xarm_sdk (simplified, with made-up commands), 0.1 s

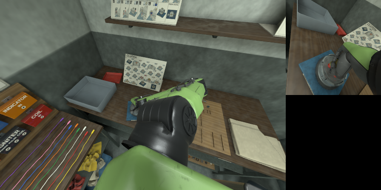R 299 -407 93, 2 -1 -100, 80 -59 3, 0, tips 18 36 106, 19 56 109, 7 45 63, -10 42 56. Base. Head -66 52. Camera 80 -69 767, 25 -56 -79, -91 -41 0
arm.set_servo_cartesian([299.4, -406.9, 92.6, 178.4, -0.2, 53.5])
arm.set_gripper_position(0)
arm.move_thumb(18.4, 35.5, 106.0)
arm.move_index(19.1, 56.2, 108.9)
arm.move_middle(6.8, 44.9, 62.9)
arm.move_ring(-9.9, 42.1, 56.3)
base.move(0.0, 0.0, 0.0)
head.move(-66.0, 52.1)

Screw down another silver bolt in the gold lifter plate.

arm.set_servo_cartesian([298.9, -407.6, 93.4, 178.4, -0.1, 46.0])
arm.set_gripper_position(5)
arm.move_thumb(18.7, 42.4, 102.7)
arm.move_index(20.0, 47.8, 103.7)
arm.move_middle(6.8, 45.0, 62.9)
arm.move_ring(-9.8, 41.3, 56.8)
